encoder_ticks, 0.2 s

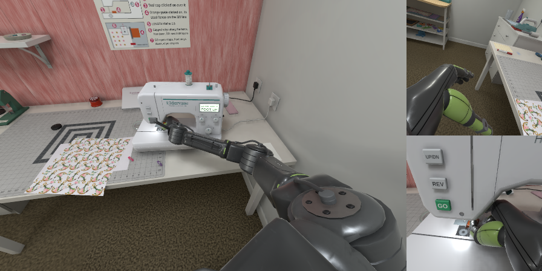R joints 49 32 -54 76 -1 -51 109, 708 -238 91, 61 29 -74, 65 -71 26, 0, tips 26 64 111, 22 96 126, 5 40 64, -10 38 59, -22 38 54. L joints 7 13 8 129 -14 -82 88, 493 363 164, 77 -14 -62, -19 -98 -1, 96, tips 15 12 123, 21 -106 124, 4 -106 125, -13 -107 122, -28 -104 102. Torso joints 370. Base. Head -35 42. Camera 91 -48 596, 61 -43 -67, -58 -82 0
2602,2413,1437,2916,2040,1468,3288,0,26,64,111,22,96,126,5,40,64,-10,38,59,-22,38,54,2125,2193,2144,3515,1888,1114,3051,96,15,12,123,21,-106,124,4,-106,125,-13,-107,122,-28,-104,102,370,0,0,2048,1646,2522

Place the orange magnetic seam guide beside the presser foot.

2601,2425,1437,2922,2053,1481,3278,1,26,73,103,21,87,127,5,40,64,-10,37,59,-22,38,55,2125,2192,2144,3515,1887,1114,3051,96,15,12,123,21,-106,124,4,-106,125,-13,-107,122,-28,-104,102,370,0,0,2048,1646,2522
